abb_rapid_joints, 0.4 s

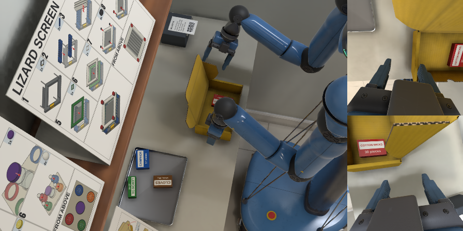R joints 12 1 112 30 -100 -98, 484 -194 980, 28 44 -86, 95 0 31, 76. L joints -17 -2 121 0 -111 7, 412 113 976, 12 -4 -99, -17 -98 2, 64. Torso joints 777. Base. Camera 320 837 2506, 15 -44 -89, -96 -26 -3
T_ROB_R: MoveAbsJ [12.5,1.2,112.1,29.5,-100.2,-97.8], vmax, fine, tool0;
T_ROB_R: g_MoveTo 76.3;
T_ROB_L: MoveAbsJ [-17.1,-2.1,120.8,0.1,-111.5,7.3], vmax, fine, tool0;
T_ROB_L: g_MoveTo 64.3;
Set_torso [777.3];
Set_base [0.0,0.0,0.0];

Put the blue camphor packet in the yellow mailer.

T_ROB_R: MoveAbsJ [12.4,1.3,111.9,29.5,-100.2,-97.8], vmax, fine, tool0;
T_ROB_L: MoveAbsJ [-3.3,-1.2,119.0,5.0,-109.9,-22.6], vmax, fine, tool0;
T_ROB_L: g_MoveTo 59.3;
